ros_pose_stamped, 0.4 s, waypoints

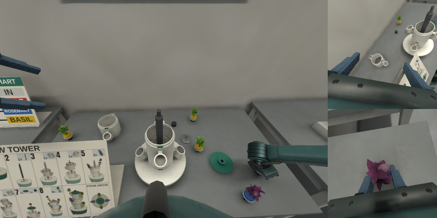R 348 -461 47, 7 -57 -82, -99 -11 -1, 37. L 425 322 444, 57 -48 -67, -82 -38 -42, 110. Base. Camera 113 -4 624, 75 -4 -66, -5 -100 0
right_pose: {position: {x: 0.3482, y: -0.4607, z: 0.0468}, orientation: {x: 0.710, y: -0.637, z: 0.226, w: 0.198}}
right_gripper: {position: 0.0375}
left_pose: {position: {x: 0.4248, y: 0.3218, z: 0.4440}, orientation: {x: 0.724, y: -0.555, z: 0.408, w: 0.021}}
left_gripper: {position: 0.1100}
base: {forward: 0.0000, left: 0.0000, turn_left: 0.000}

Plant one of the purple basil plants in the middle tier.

right_pose: {position: {x: 0.3581, y: -0.4361, z: 0.1004}, orientation: {x: 0.743, y: -0.604, z: 0.220, w: 0.187}}
right_gripper: {position: 0.0000}
base: {forward: -0.0001, left: -0.0001, turn_left: 0.000}
